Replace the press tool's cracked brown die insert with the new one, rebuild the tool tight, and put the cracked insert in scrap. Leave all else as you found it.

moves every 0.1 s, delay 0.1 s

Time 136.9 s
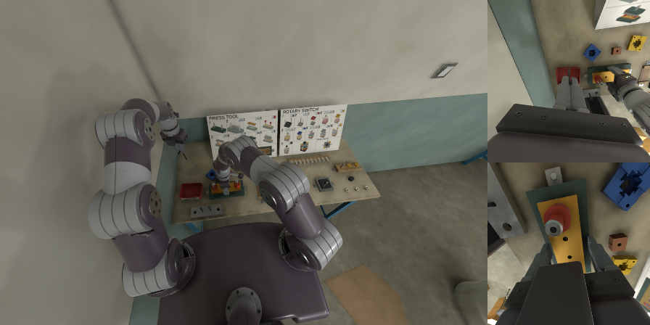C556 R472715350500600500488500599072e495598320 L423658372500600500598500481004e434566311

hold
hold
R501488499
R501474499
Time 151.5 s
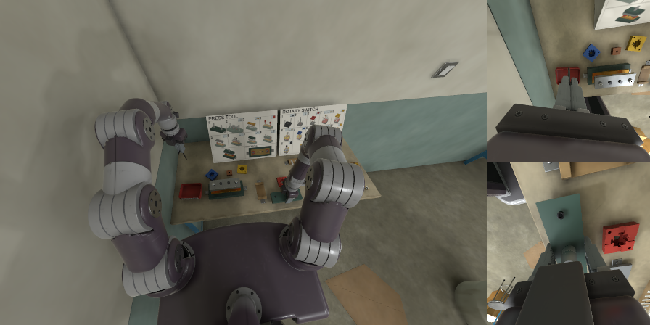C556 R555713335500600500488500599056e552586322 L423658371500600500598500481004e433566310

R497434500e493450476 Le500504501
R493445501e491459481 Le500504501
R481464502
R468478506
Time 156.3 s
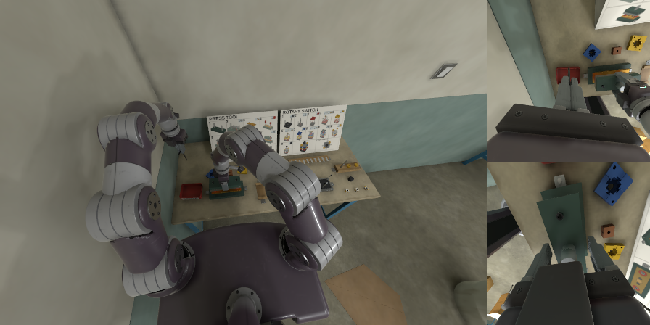C555 R472700350500600498488502599072e497585318 L423659372500600500598500481004e434568311

R501471499
R501464499
R500466499500497500460
R497473499500485500460
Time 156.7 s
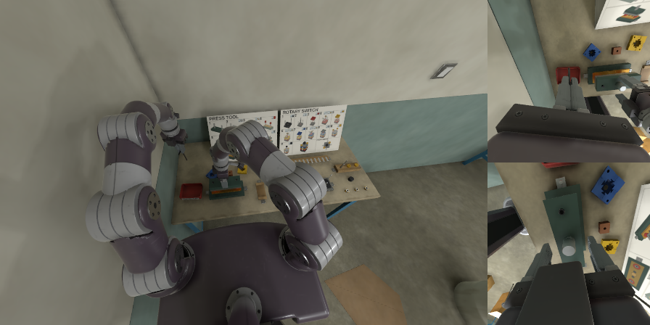C555 R472687350500600499486501599055e500576315 L423659372500600500598500481004e434568311

R493482498500470500465
R489490498500457501500
R487495497500449501500
R486498496500446501500
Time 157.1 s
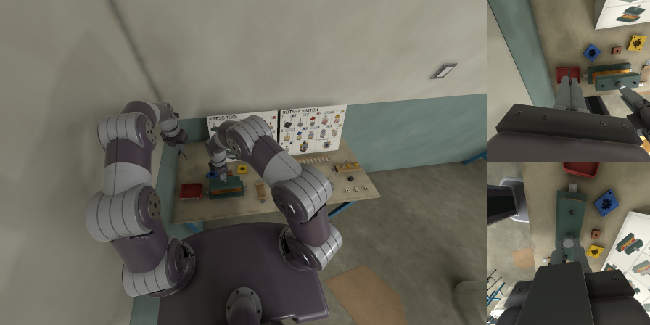C555 R468682350500600499442501582020e499574313 L423659372500600500598500481004e434568311

R486499497501445501500
R487500497501445501500
R487501497500446501500
R486505498500446501500
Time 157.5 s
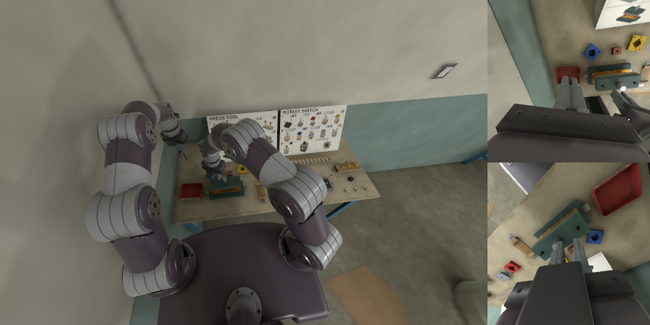C555 R462682349500600499401500515020e495576312 L423659372500600500598500481004e434568311

R487512497501448501500
R491521498501462501500
R495527498500477501500
R498524498500490501500
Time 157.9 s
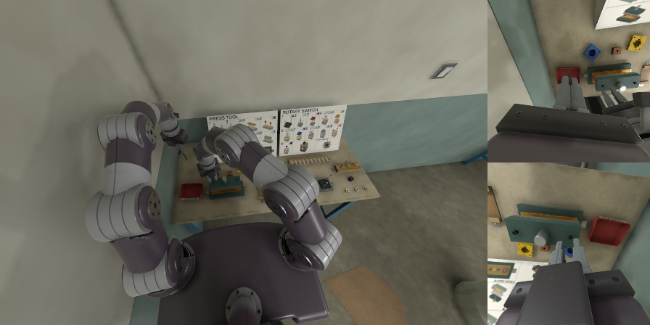C555 R457689348501600499412500453020e491583313 L423659372500600500598500481004e434568311

R500516499
R502508499
R502502499
hold
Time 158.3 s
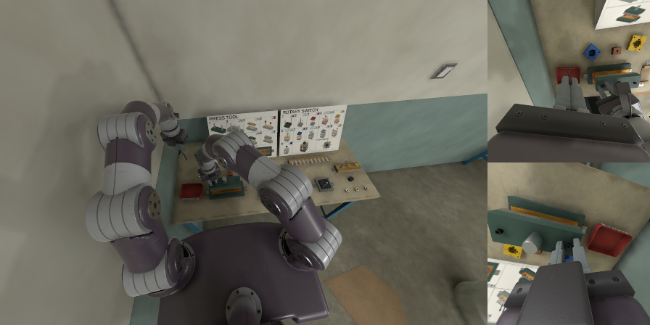C555 R457695348500600499415500448020e490586314 L423659372500600500598500481004e434568311

hold
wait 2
R501501499
R502502499500500500480
hold
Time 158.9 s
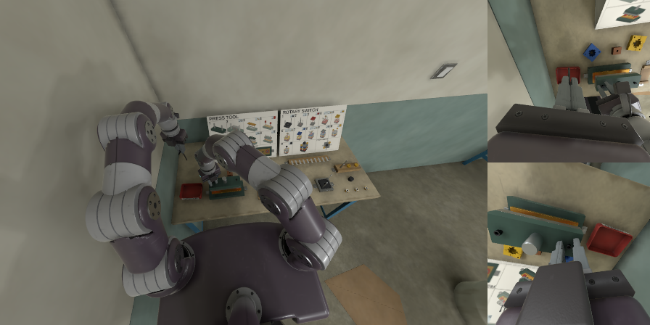C555 R457696348500600499415500448012e490587314 L423659372500600500598500481004e434568311

hold
hold
R501499499500503500500
R501499499500523500500
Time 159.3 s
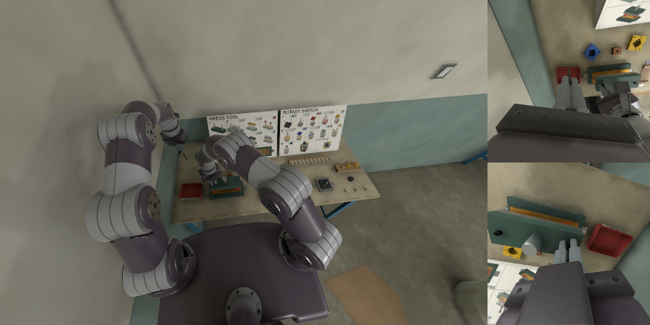C555 R457696348500600499414500449009e490587314 L423659372500600500598500481004e434568311

R501499499500544499500
R501499499500554499500
R501499499500556499500
R501499499500556500500
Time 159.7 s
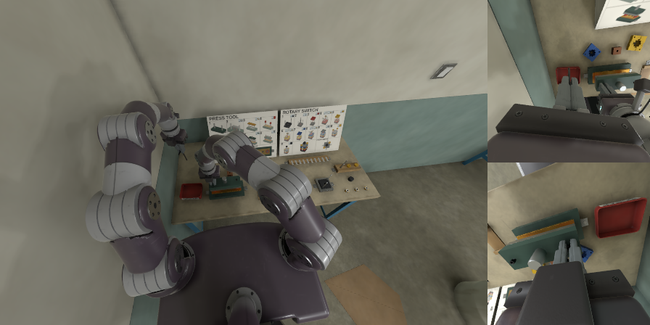C555 R457696348500600499402500519009e490587314 L423659372500600500598500481004e434568311

R501499499500557499500
R502499499500557499500
R502499499500556499500
R502499499500556499500
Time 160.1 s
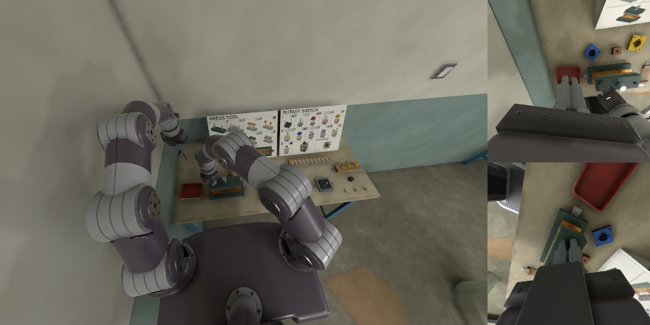C555 R457696348500600499448500586009e490587314 L423659372500600500598500481004e434568311

R502499499500556499500
R502499499500556500500
R502499499500557500500
R502499499500557499500
